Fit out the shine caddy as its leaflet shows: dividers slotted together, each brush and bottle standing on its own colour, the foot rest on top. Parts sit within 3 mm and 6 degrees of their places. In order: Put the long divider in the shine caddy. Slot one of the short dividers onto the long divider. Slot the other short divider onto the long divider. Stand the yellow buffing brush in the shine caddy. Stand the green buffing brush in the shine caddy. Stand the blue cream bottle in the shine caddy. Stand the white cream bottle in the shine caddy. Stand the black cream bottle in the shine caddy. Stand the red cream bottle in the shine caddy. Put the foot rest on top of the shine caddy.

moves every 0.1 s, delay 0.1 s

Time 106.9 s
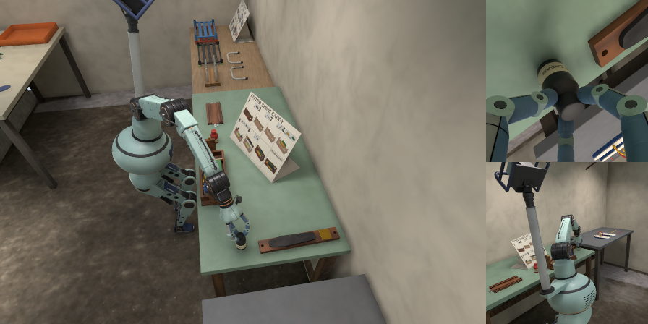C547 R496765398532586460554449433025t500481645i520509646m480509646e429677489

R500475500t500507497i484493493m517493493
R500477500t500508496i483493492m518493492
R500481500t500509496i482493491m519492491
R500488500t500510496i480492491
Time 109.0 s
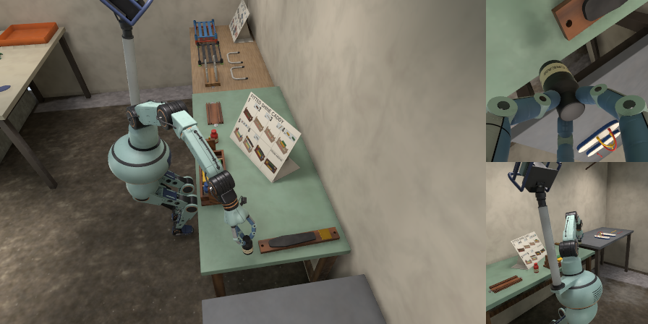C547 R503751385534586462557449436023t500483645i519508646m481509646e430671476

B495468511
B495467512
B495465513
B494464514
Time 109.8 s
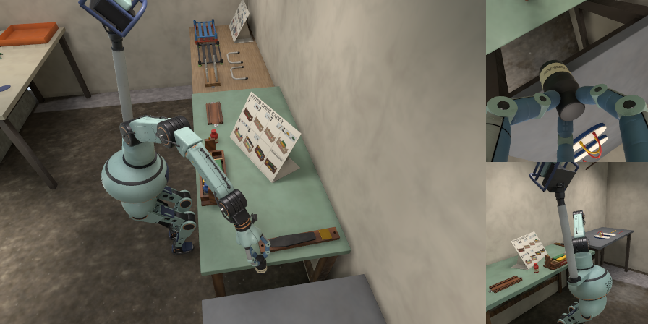C547 R516751365537586464562449441023t500483645i519508646m481509646e437671450

B493460515
B494459515
B494459515
B494459515
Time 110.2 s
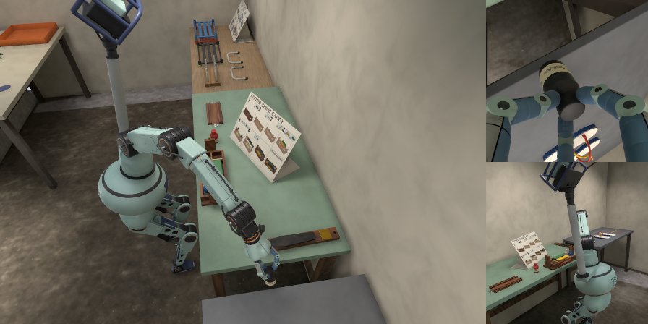C547 R524751354538586466564449443023t500483644i519509646m481509646e441671435

B493460515
B493461514
R500499501 B494461514
B494462514
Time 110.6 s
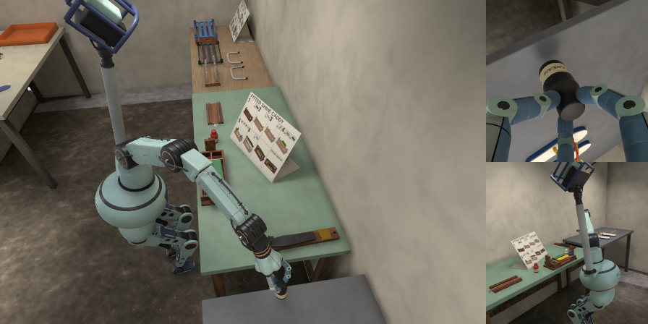C547 R533751343540586468567449446023t500483644i519509646m481509646e447671420

B494462514
Rt500514493i471490483m530490483 B494464514
B494465513
B495466512
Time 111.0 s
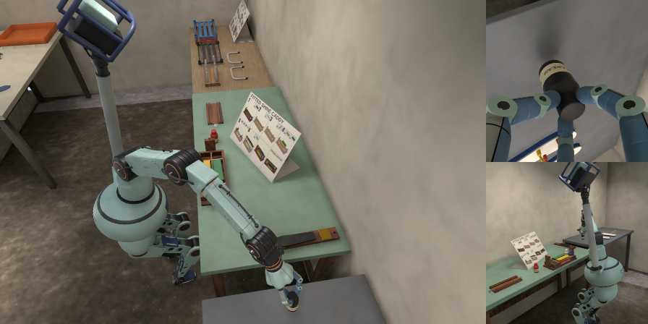C547 R542751333541586469569449449023t500483644i519509646m481509646e452671407

B495468512
B495470511
B495472510
B496474509
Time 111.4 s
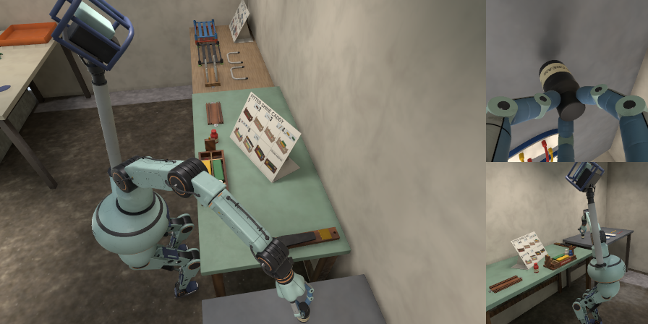C547 R550752324542586471571449452023t500484644i519509646m481509646e458671395

B496476509
B496479508
B497481507
B497483507
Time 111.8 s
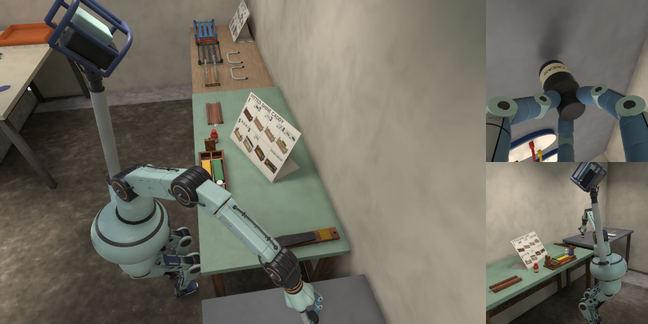C547 R556752318543586472572449454023t500484644i519509646m481509646e462671386

Rt500513494i471491484m529490483 B498485506
B498488504
B498491503
B499493503
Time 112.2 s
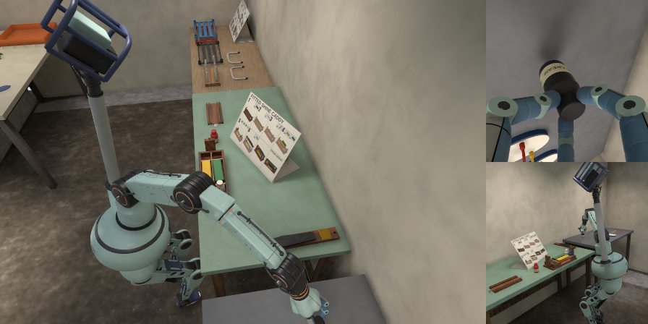C547 R560752315543586473573449455023t500484645i519509646m481509646e465671381

B500495502
Rt500511494i472492484m528491484
Ri472492485
Rt500511495m528491485
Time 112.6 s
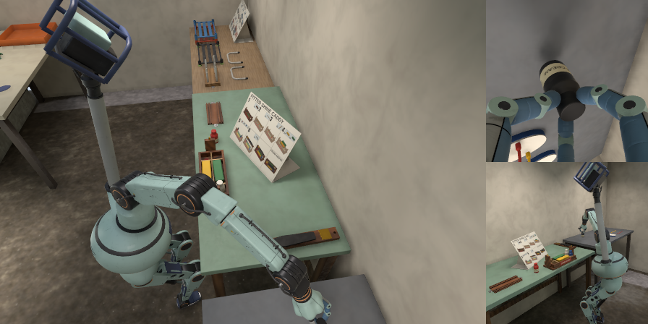C547 R561752314544586473573449455023t500484645i519509646m481509646e466671380

hold
Rm528491484
hold
hold
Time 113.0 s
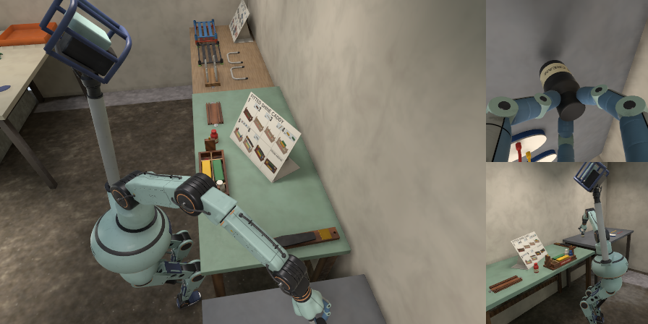C547 R561751314544586473573449455023t500484645i519509646m481509646e466671380

R493494515499496502500t500510495i473492486m528492485
R486489530499492504500
R480484544499488505500
R476483550499487507500
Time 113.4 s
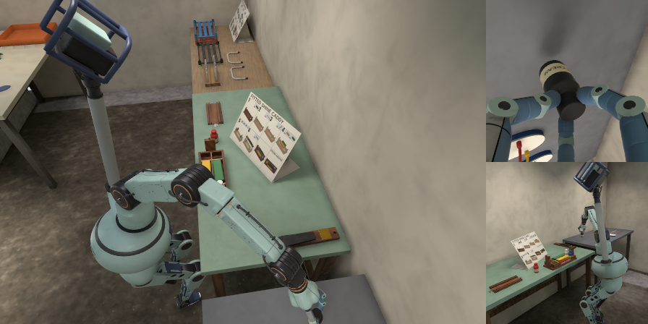C547 R557748322543587475578451462023t500484645i519509646m481510646e464665384

R474483554499486507500t500509496i473493486m527492486
R473485557499485507500
R473487557499484508500
R474488557499484508500
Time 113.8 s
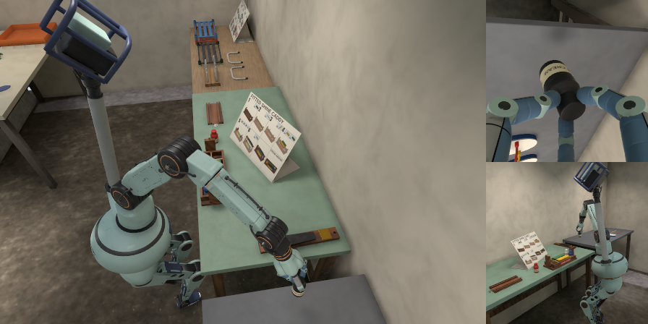C547 R546742346539590482589457481024t500483645i519510646m481510646e454649397

R473490558500484507500t500508496i474493486
R473492559500484506500m526493486
R473493558500484506500i474493487
R473494558500483506500
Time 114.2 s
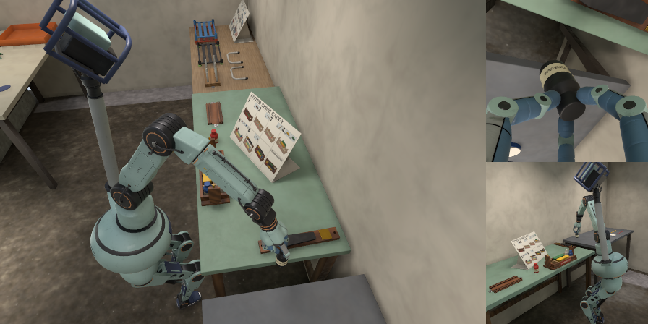C547 R534737371535593489594465504024t500483645i519510646m481510646e443638409

R473495559501483506500
R473496559501484506500i474493486
R473497559501484505500
R474498558501483504500
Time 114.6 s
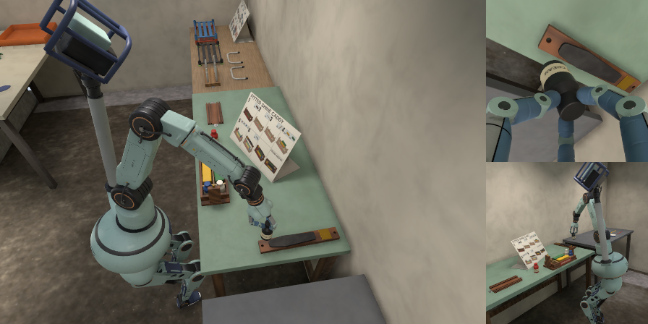C547 R521735396529595496592473527024t500483645i519510646m481510646e432631419

R476499559501483504500m527493486
R478500561501483504500
R481500562502483504500
R483501561502483503500
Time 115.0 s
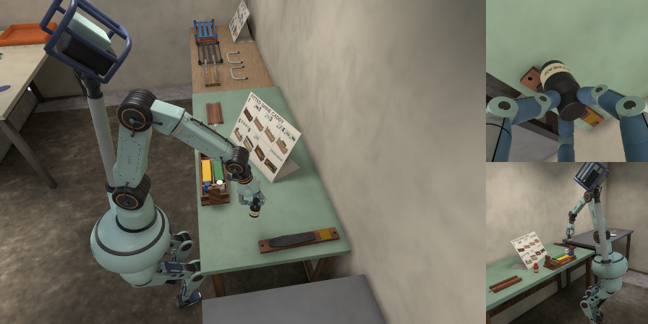C547 R511735422525597503584477549024t500484645i519510646m481510646e422628425

R484502563503483503500
R483502563503483503500
R482502563503483502500
R481503561503483501500
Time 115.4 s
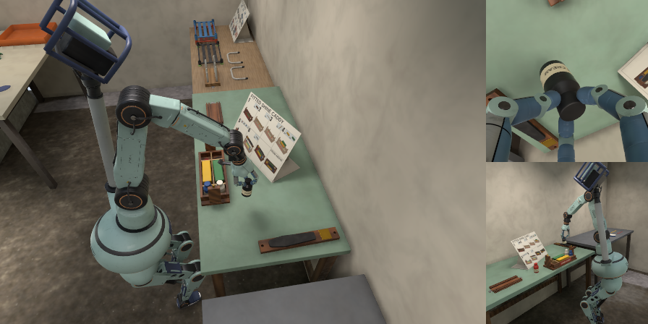C547 R503736449519598511570479568024t500484645i519510646m481510646e419627428

R478504560503483501500t500507497
R475505559503483501500
R471506558504483501500i474494486
R468506555504483501500
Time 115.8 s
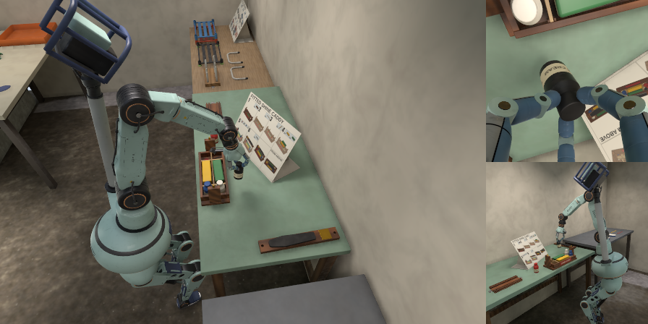C547 R492738474515597518552477582024t500483645i519510646m481510646e418627431

R466507554504483500500
R465508555505483500500
R466509553505483500500i474494487
R467511550504484500500
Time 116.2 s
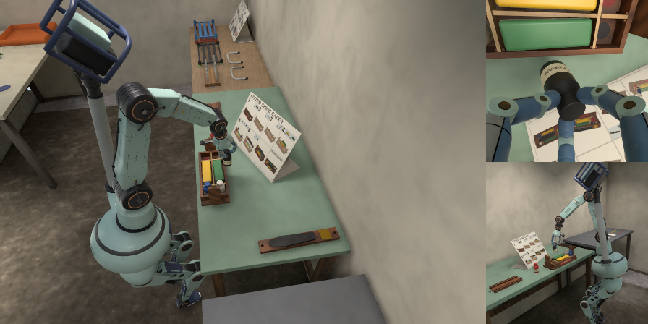C547 R477741497510596526530472591024t500483645i519510646m481510646e418628434

R471511545504486499500
R475512539504488499500t500506497
R482516528503491500500
R489519517502495500500m526494487
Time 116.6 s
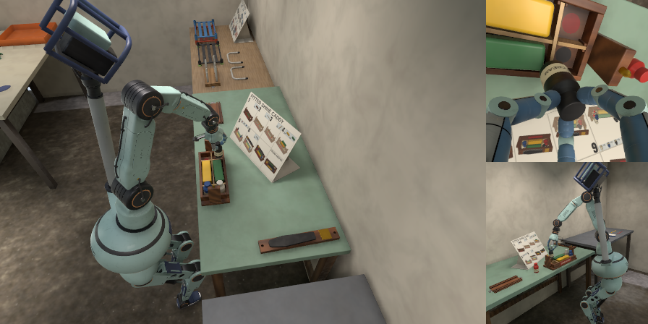C547 R465747515506595531512468594024t500483645i519510646m481510646e420630441

R495513509m527494486
R498505503501499500500t500507497i474494486
Ri473494486m527493486
hold
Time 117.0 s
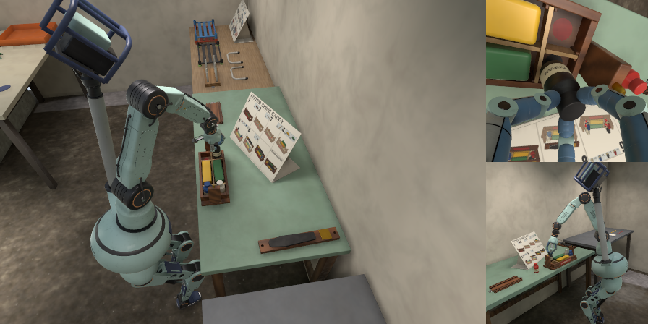C547 R463751518505594533509467594024t500483645i519510646m481510646e422632445

R500501501501500501500
R500507502504500501500
R500514503506500502500
R501518502504500501500
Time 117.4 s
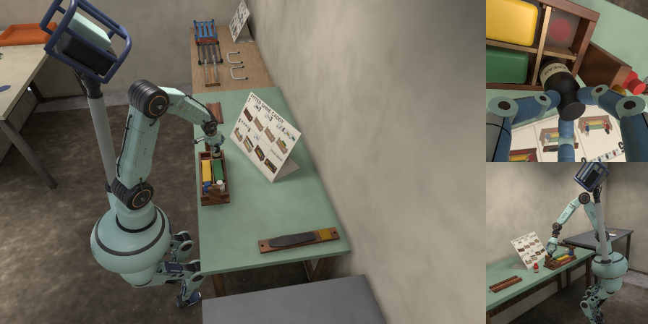C547 R463753518503593536509464593024t500483645i519510646m481510646e423632446

R501517501m527494486
R500515500
R499512499t500506497
R500507500
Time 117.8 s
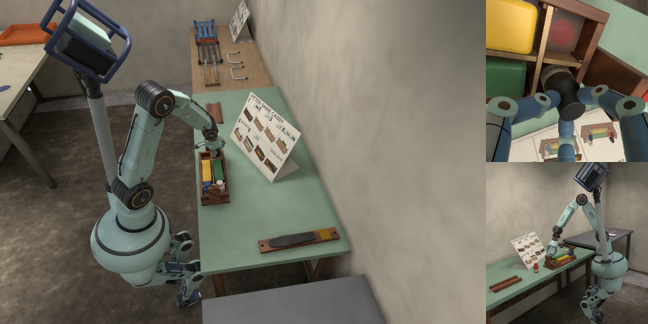C547 R463761519503592538509462592024t500483645i519510646m481510646e427635450

R500502500
Ri473493486m528493485
Rt500507497i472493485
Rt500505498i478494490m522494490
Rt500502499i492498497m508498497
Rt500499500i501501500m499501500
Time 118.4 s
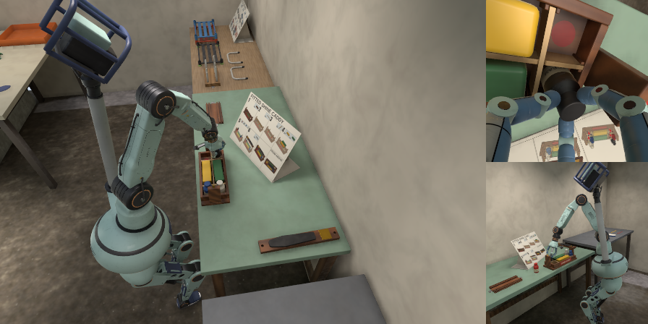C547 R463761519503592538509461592025t500483645i520510647m480510647e427635450

Rt500497500i502502500m498502500
R500498501t500495500i504502500m496502500
R500485500t500489501i506504500m494504500
R499469501i505504500
R497457506502500499500i503503500m497502500
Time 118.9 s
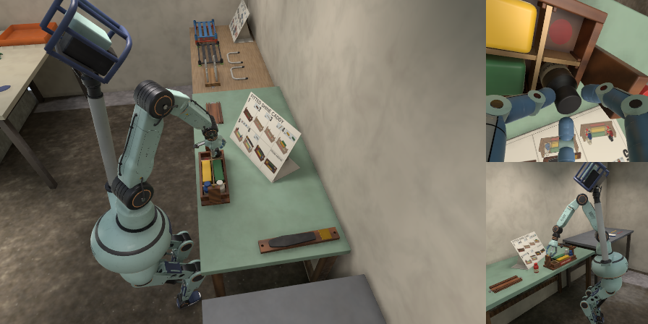C547 R463757519503592538509462592038t500475646i525513647m475513647e426634449

R495451515503499498500t500497501m500501500
R490455528504499498500
R486465540505499499500
R484486547504499500500i499500500
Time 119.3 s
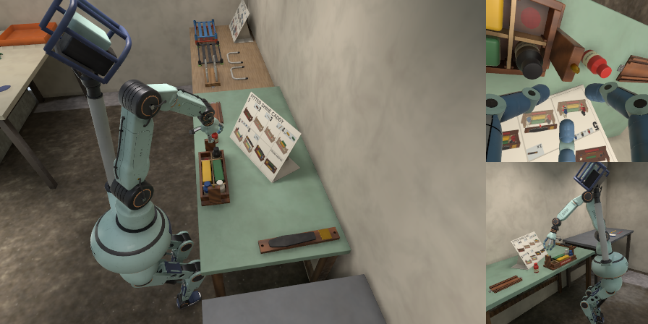C547 R459738528505590543507457590044t500470647i527515647m474515647e418629441

R485506547503498501500
R487520539503498501500
R490528529503499501500
R493530520
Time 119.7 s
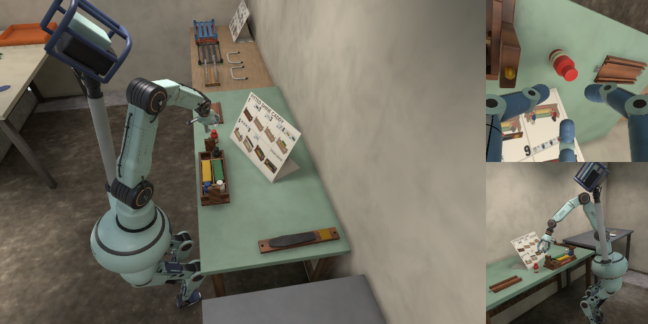C547 R453741546503589546506453588044t500470647i526515647m474515647e420633451

R496526513502499500500
R498516507
hold
hold
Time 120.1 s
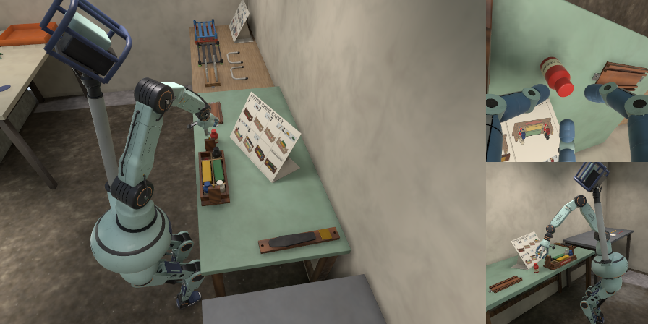C547 R451750551502588548505452587044t500470647i526515647m474515647e423638459

hold
R505512506t500496500i504502500m496502500
R511523512
R511528515m497502500
